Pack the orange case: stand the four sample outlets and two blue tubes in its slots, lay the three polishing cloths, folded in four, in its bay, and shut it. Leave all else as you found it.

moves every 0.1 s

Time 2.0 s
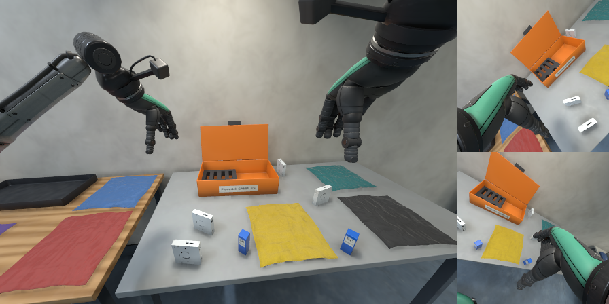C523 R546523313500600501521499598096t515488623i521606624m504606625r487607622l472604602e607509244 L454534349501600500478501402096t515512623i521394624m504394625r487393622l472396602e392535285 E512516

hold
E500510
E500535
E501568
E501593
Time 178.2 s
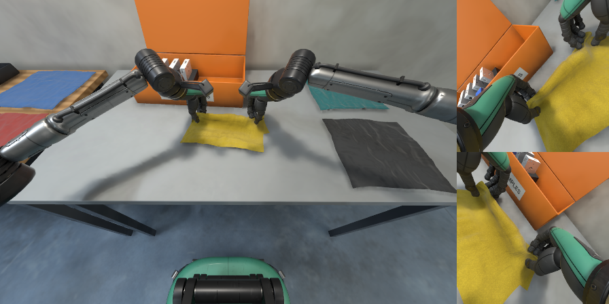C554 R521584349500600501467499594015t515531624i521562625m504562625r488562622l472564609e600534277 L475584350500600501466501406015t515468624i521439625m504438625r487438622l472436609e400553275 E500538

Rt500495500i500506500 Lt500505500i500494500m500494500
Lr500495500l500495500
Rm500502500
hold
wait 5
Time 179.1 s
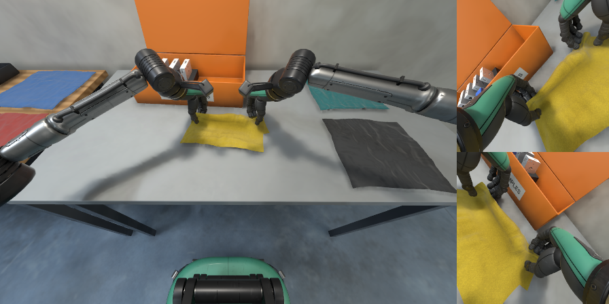C554 R521584349500600501467499594026t515527624i521567625m504567625r488568622l472570609e600534277 L475584350500600501466501406026t515473624i521433625m504432625r487432622l472430609e400553275 E500538

R501497499 L500496499500501501500t500501500
R501494499 L499491499
R501490499 L499485499
R500487499499499500500 L498481498i500499500r500501500l500501500
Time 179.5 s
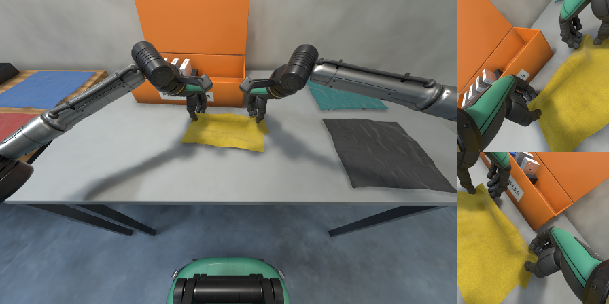C554 R521582349500600501467499594026t515527624i521567625m504567625r488568622l472570609e600533276 L475581350499600501465500406026t515474624i521433625m504432625r487432622l472430609e400552276 E500538

R501484498 L497478495i500500501r501500500l500500499
R501483497 L494478491499501500500r500499500
R501485494 L490483485i500501500r500499500l500499500
R501487491 L487487481
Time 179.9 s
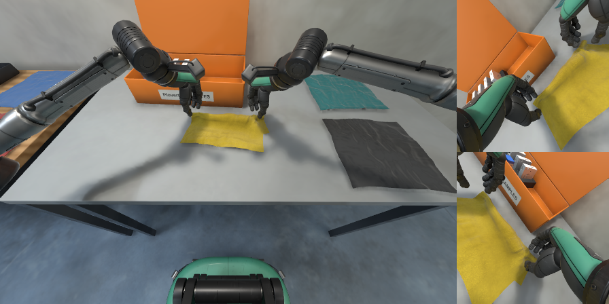C554 R522576347500600500466500594026t515527624i521567625m504567625r488568622l472570609e601531276 L472573345499600500464500407026t515474624i521433626m504432625r488432622l472430609e398549275 E500538

R501491488500501500500 L485492477500501500500
R502494486 L484494475500502500500
R502497483500502500500e507495494 L484495473
R501498481 L483496473499502499500
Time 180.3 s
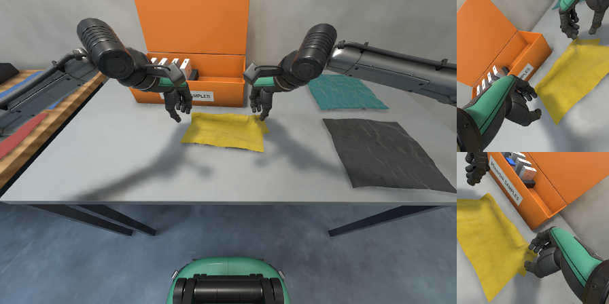C554 R522573341500600500468500595026t515527624i521567625m504567625r488568622l472570609e603530274 L465570335499600501462500407026t515474624i521433625m504432625r488432622l472430609e390547268 E500538

R502500480500502500500 L483496473
R501500479 L483496474499501500500
R502500479500502500500 L483495474500501500500
R502500480 L483495473499502500500
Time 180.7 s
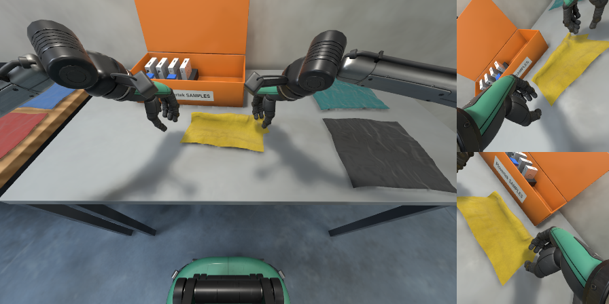C554 R523574333499600501471499596026t515527624i521567625m504567625r488568622l472570609e607530270 L458569325500600501461501408026t515474624i521433625m504432625r488432622l472430609e382545257 E500538

R502500480500502500500 L483495473
R501500480 L483496473499502500500
R501500480500502500500 L482496474
R502500480 L482495474500501500500
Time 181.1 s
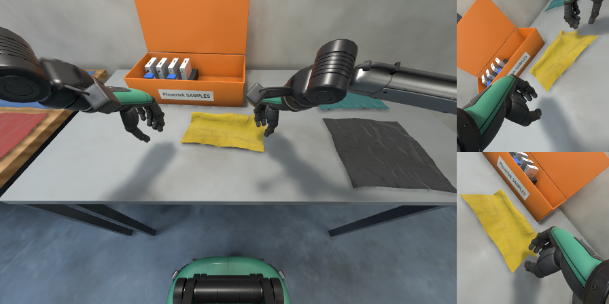C554 R523574325499600501473499596026t515527624i521567625m504567625r488568622l472570609e610530267 L451567314499600500458500409026t515474624i521433625m504432625r488432622l472430609e374539244 E500538

R502500482500501500500 L485496477500501500500
R501500484500501500500 L488497480
R501501489e503497496 L491498486
R501501493 L493498490499501499500
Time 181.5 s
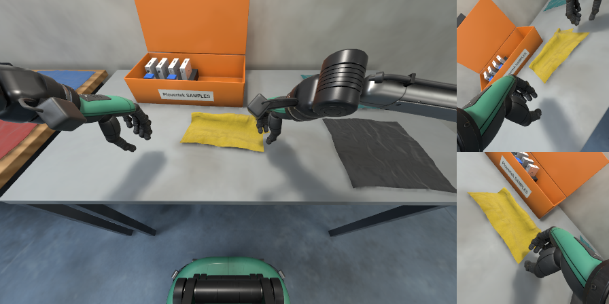C554 R524574320499600501474499597026t515527624i521567625m504567625r488568622l472570609e612530265 L447566307499600500457500410026t515474624i521433625m504432625r488432622l472430609e371531232 E500538

R500500496
hold
L500500500
hold
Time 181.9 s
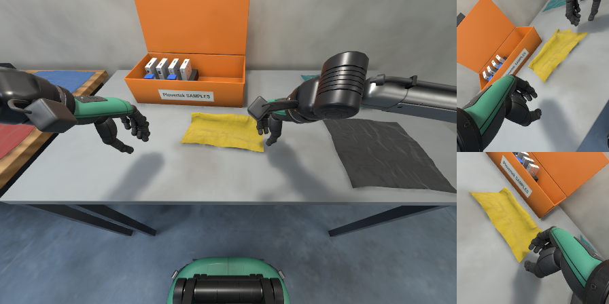C554 R524574319499600501474499597026t515527624i521567625m504567625r488568622l472570609e612530264 L446566306500600500457500410026t515474624i521433625m504432625r488432622l472430609e370530230 E500538

hold
R500499500
hold
R500499500
R500499500
hold
R500499500
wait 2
R499502500
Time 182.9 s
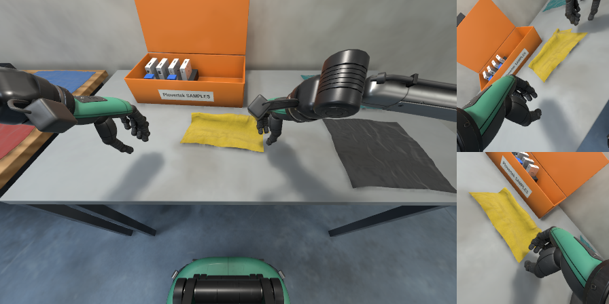C554 R524574319499600501474499597026t515527624i521567625m504567625r488568622l472570609e612529265 L446566306500600500457500410026t515474624i521433625m504432625r488432622l472430609e370530230 E500538

R499504501
R498507502500501500500
R498509503
R497511503
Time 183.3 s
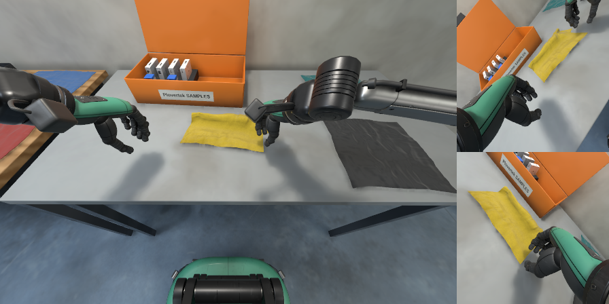C554 R523576320499600501475499597026t515527624i521567625m504567625r488568622l472570609e611531266 L446566306500600500457500410026t515474624i521433625m504432625r488432622l472430609e370530230 E500538

R497512503
R497511503501500500500
R497511503
R497511503
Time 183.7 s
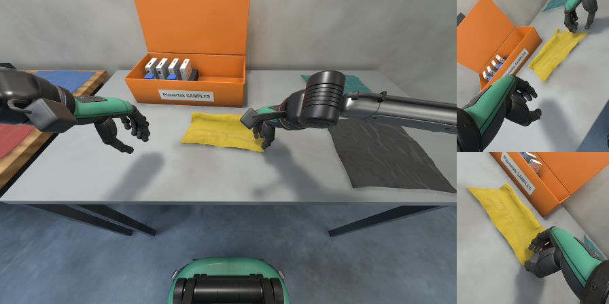C554 R522581321499600502475498597026t515527624i521567625m504567625r488568622l472570609e610533267 L446566306500600500457500410026t515474624i521433625m504432625r488432622l472430609e370530230 E500538

R497510503
R498508502
R498506501500501499500
hold
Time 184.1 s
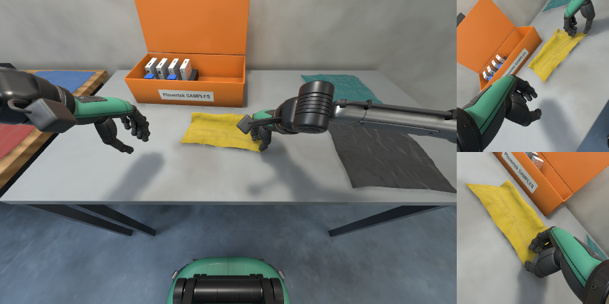C554 R521585322499600502475498597026t515527624i521567625m504567625r488568622l472570609e609534268 L446566306500600500457500410026t515474624i521433625m504432625r488432622l472430609e370530230 E500538

hold
hold
R501500500
R500502500
R500503500
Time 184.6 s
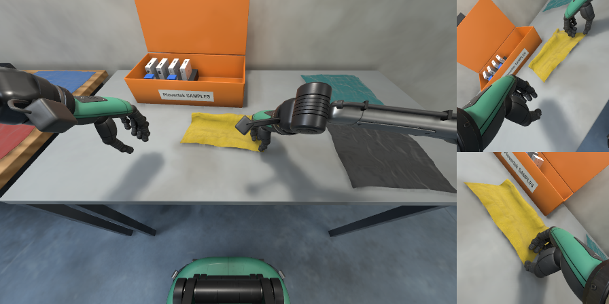C554 R521585322500600502475498597026t515527624i521567625m504567625r488568622l472570609e608534269 L446566306500600500457500410026t515474624i521433625m504432625r488432622l472430609e370530230 E500538

R500504500
R500503500
R500503500
R500503500
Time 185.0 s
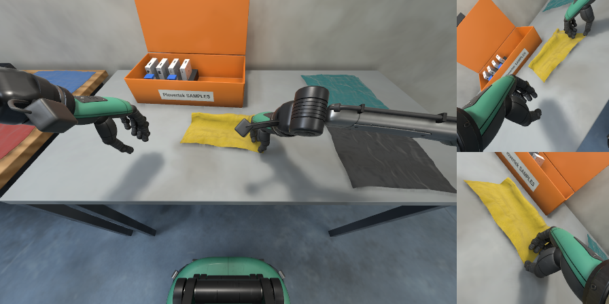C554 R521587322500600502475498597026t515527624i521567625m504567625r488568622l472570609e608535269 L446566306500600500457500410026t515474624i521433625m504432625r488432622l472430609e370530230 E500538

R500504500
R500504499
hold
hold
hold
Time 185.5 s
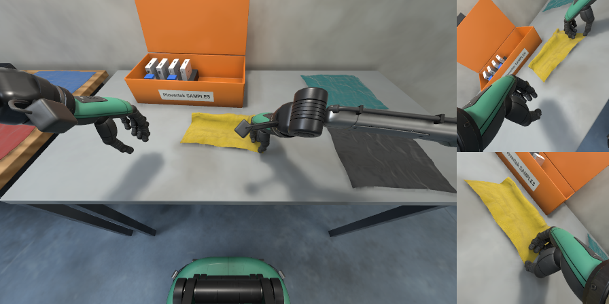C553 R521587323500600502475498597026t514527624i521568625m504567625r488568622l472570609e608535269 L446566306500600500457500410026t515474624i521433625m504432625r488432622l472430609e370530230 E500538

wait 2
R501503500i500501500r500497500l500497500
Rt502513497i500494499m500497499r500495500l500495500
Rt503525492i499487497m500493498
Rt504532487i499483495m500491497
Rt503523489i499487495m500492497r500498500l500497500
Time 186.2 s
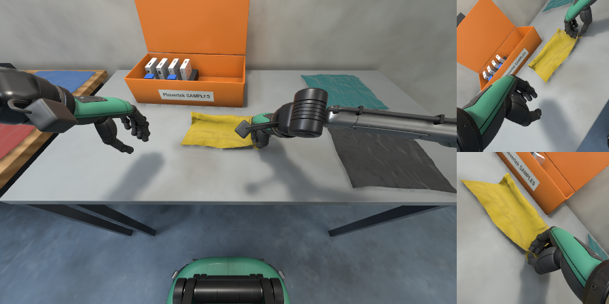C554 R521588322500600502475498597000t517546619i520559623m504561623r488563622l472565609e608535268 L446566306500600500457500410026t515474624i521433625m504432625r488432622l472430609e370530230 E500538

R500502499t502515493i500490496r500497500l500497500
Rt501511495i500490497m501496499r500497500l500497500
Rt501507498i500492498m501497500r500497500l500498500
R500503500t500502500i500494499r500497500l500498500
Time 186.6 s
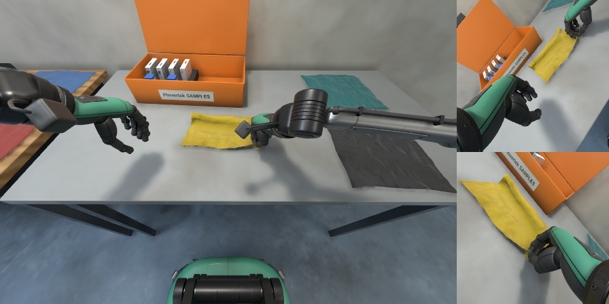C553 R521588323500600502475498597000t517546619i521559624m505560624r488559622l472561609e608536269 L446566306500600500457500410026t515474624i521433625m504432625r488432622l472430609e370530230 E500538

Rt499499502i500496500m500498501l500498500
Rt500501500i500496499m500498500r500498500l500498500
R500504499t500502500r500498500l500498500
Rt501510496i500492498m500496499r500498500l500498500
Rt501515493i499490496m500495498
R500503499t502520490i499487495m500493498
Rt502522488i499486494m500493497r500499500l500499500
Ri500485494
Rt503522488m500492497
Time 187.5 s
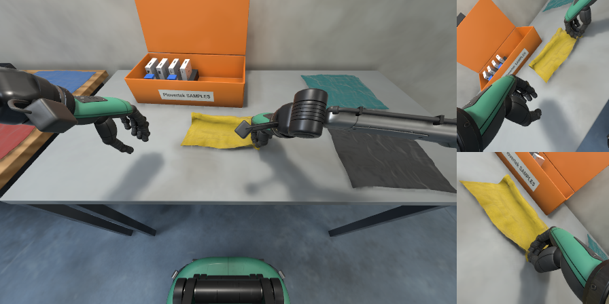C553 R521587323500600502475498597000t516545621i521557624m504558624r488555622l472557609e608536269 L446566306500600500457500410026t515474624i521433625m504432625r488432622l472430609e370530230 E500538

Rr500499500l501499500
Rt502522488i499484494
Rt502523488m501493497l500499500
Rm501493497r500499500l500499500
Ri499483494m501492497l500499500
Rt503524487i499483493r500499500l500499500
R500504499r500499500l500499500
Ri499483493m501492496r500499500l500499500
hold
R500500500500500500500
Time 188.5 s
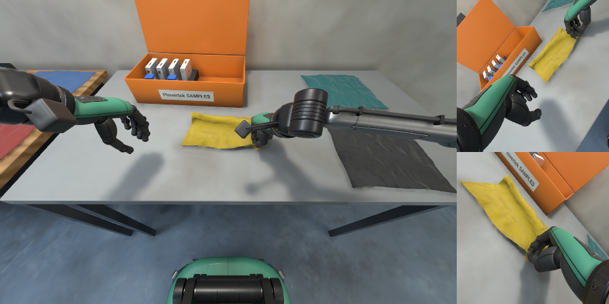C553 R521587323500600503475498597000t517545621i520557625m504556625r488552622l472554609e608536269 L446566306500600500457500410026t515474624i521433625m504432625r488432622l472430609e370530230 E500538

R501500501
R501499502499499500500
R501495503499498500500
R501490505499497500500
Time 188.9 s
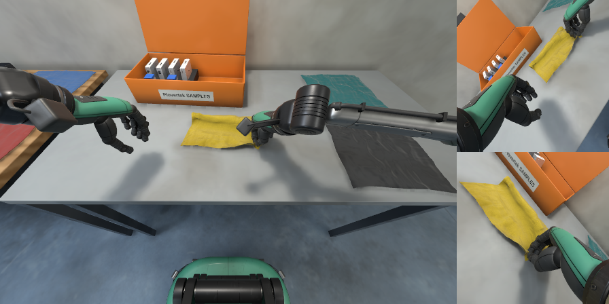C554 R521586323500600502474498596000t517546621i520557625m504555624r488552622l472554609e609535268 L446566306500600500457500410026t515474624i521433625m504432625r488432622l472430609e370530230 E500538

R502485507499497500500t503524487i499482492l500499500
R503483509499497500500r500499500
R503483511499496500500
R502484511499496500500t504524487
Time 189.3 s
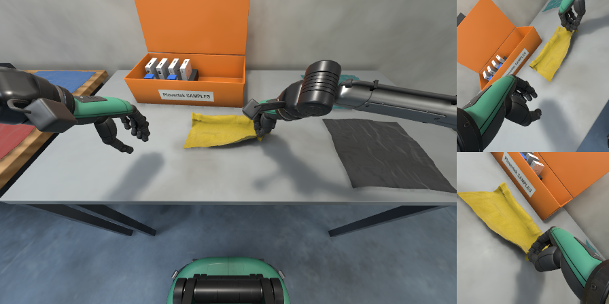C554 R522580327500600500469500595000t515546621i518558625m504555624r488551622l472553609e609533268 L446566306500600500457500410026t515474624i521433625m504432625r488432622l472430609e370530230 E500538

R503486512499496500500
R503487513500496501500
R504490515500495501500
R505492517500495500500
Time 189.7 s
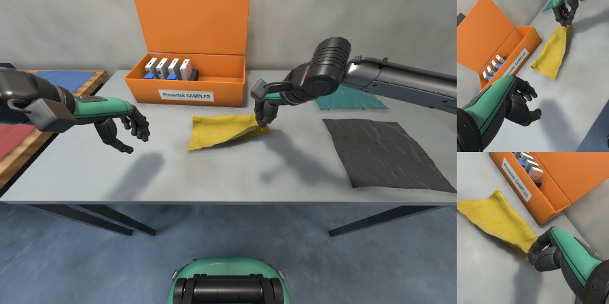C554 R524575333500600499463500593000t515546621i518558625m504555624r488551622l472553609e609531269 L446566306500600500457500410026t515474624i521433625m504432625r488432622l472430609e370530230 E500538

R505494518500495500500
R505495518500495500500
R506496518500495500500e497496503
R506496519500495500500
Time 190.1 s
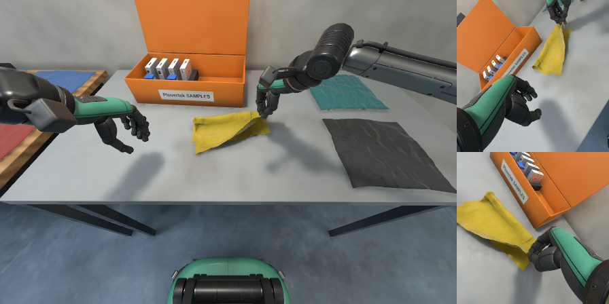C554 R526573340500600499457501590000t515546621i518558625m504555624r488551622l472553609e607531270 L446566306500600500457500410026t515474624i521433625m504432625r488432622l472430609e370530230 E500538

R505496519501495500500
R505496519501495500500
R506496519500495500500
R506496519500496500500
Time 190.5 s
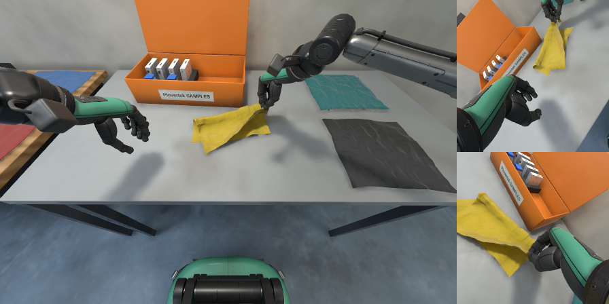C554 R528571348500600499450501587000t515546621i518558625m504555624r488551622l472553609e605530272 L446566306500600500457500410026t515474624i521433625m504432625r488432622l472430609e370530230 E500538

R504496516500496501500
R504496513500496501500
R503497510
R502498507501498500500
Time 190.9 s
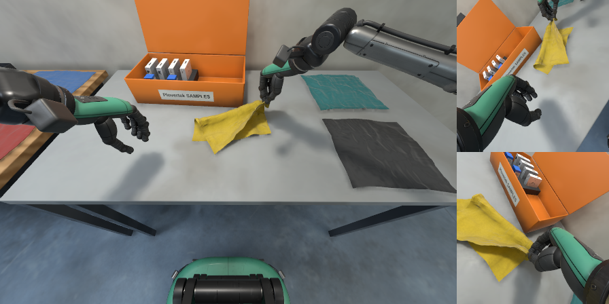C554 R530570353500600499447500585000t515546621i518558625m504555624r488551622l472553609e604531274 L446566306500600500457500410026t515474624i521433625m504432625r488432622l472430609e370530230 E500538

hold
R501499501
hold
hold
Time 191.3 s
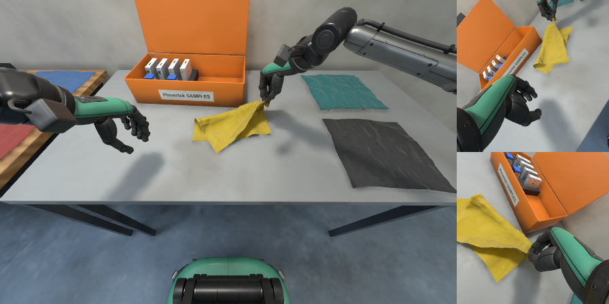C554 R530570354500600500446500584000t515546621i518558625m504555624r488551622l472553609e603531274 L446566306500600500457500410026t515474624i521433625m504432625r488432622l472430609e370530230 E500538

R500500500
hold
hold
L504500501501499500500i500499500
L509501502501498500500
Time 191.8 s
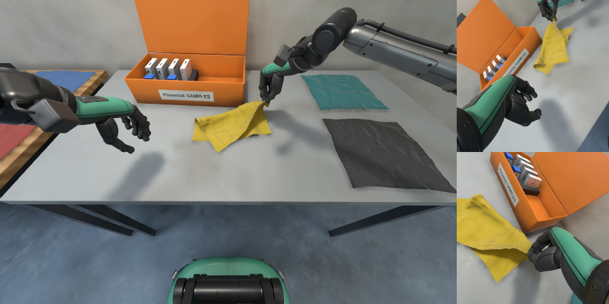C553 R530570354500600500446500584000t515546621i518558625m504555624r488551622l472553609e603531274 L447566306500600500457500410026t515474624i521433625m504432625r488432622l472430609e371530230 E500538

L516502504500496501500
L521503506500494501500i500501500
L527504509500493500500i500501500
L531505510500493500500
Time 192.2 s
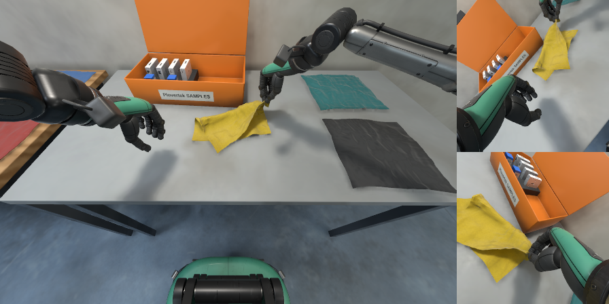C554 R530570354500600500446500584000t515546621i518558625m504555624r488551622l472553609e603531274 L456568309500600500465500406026t515474624i521433625m504432625r488432622l472430609e374538242 E500538

L533506510500492500500
R500500500499500500500 L533506509501492501500r500501500l500501500
L533505510501492501500t500496500i500502500m500501500
L533505510501492501500t500499500i499500500
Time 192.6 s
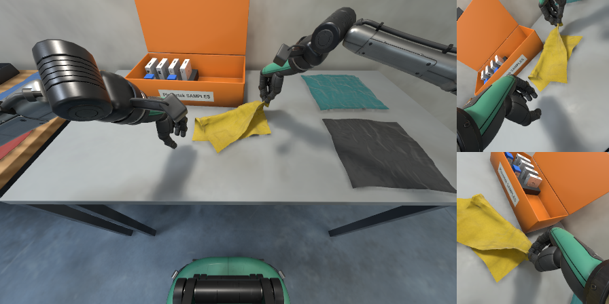C554 R530570354500600499446501584000t515546621i518558625m504555624r488551622l472553609e603531274 L469570313500600500476500403024t515472624i521434625m504433625r488433622l472431609e384548260 E500538

L533506510501491500500t500495499i500503499e532510536
L533506509501491500500t500501500i500499500
L531507509501492500500
L529510509501492500500
